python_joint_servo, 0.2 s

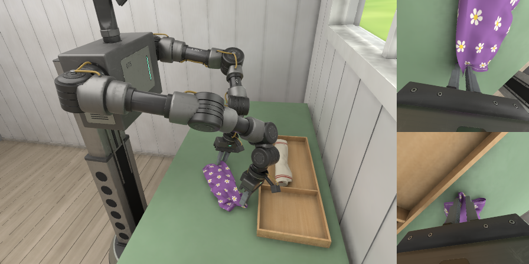R joints 81 -7 -140 42 -67 37 -11, 552 -153 27, -30 -16 -94, -38 -89 27, 14. L joints 81 9 -119 88 -54 11 106, 424 59 28, -30 -15 -94, -84 -42 33, 14. Torso joints 812. Base. Camera 599 -807 746, -26 81 -53, 96 26 -7
right.servo_j([1.417, -0.127, -2.439, 0.741, -1.165, 0.644, -0.201])
right.gripper.move(0.014)
left.servo_j([1.414, 0.156, -2.084, 1.529, -0.935, 0.195, 1.846])
left.gripper.move(0.014)
torso.move(0.812)
base.move(0.000, 0.000, 0.000)

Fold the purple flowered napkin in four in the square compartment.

right.servo_j([1.425, -0.119, -2.426, 0.761, -1.170, 0.633, -0.196])
right.gripper.move(0.022)
left.servo_j([1.418, 0.163, -2.082, 1.538, -0.937, 0.194, 1.848])
left.gripper.move(0.022)
